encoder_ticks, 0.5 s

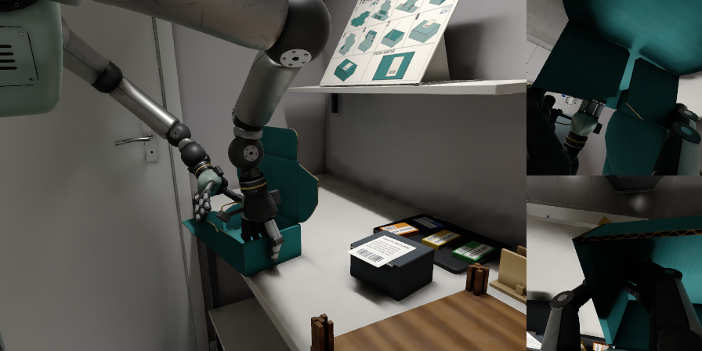R joints 77 8 -115 87 -69 -19 78, 466 -48 814, 10 -13 -99, -4 99 -14, 24, tips 0 -19 143, 23 23 146, 0 22 146, -23 22 146. L joints 59 57 -106 93 -14 25 -32, 467 150 848, 10 -81 -58, 93 29 -24, 126, tips 0 92 135, 23 -92 135, 0 -90 136, -23 -90 137. Torso joints 833. Base. Camera 113 -671 1186, 47 84 -26, 86 -50 -6
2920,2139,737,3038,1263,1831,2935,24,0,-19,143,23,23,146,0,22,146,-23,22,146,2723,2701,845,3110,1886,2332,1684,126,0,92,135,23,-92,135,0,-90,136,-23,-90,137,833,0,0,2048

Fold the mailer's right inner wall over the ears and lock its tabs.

2920,2234,754,3105,1353,1827,2867,0,0,-4,138,23,15,144,0,10,143,-23,9,143,2723,2700,844,3109,1886,2334,1681,126,0,90,135,23,-88,138,0,-91,136,-23,-91,136,833,0,0,2048
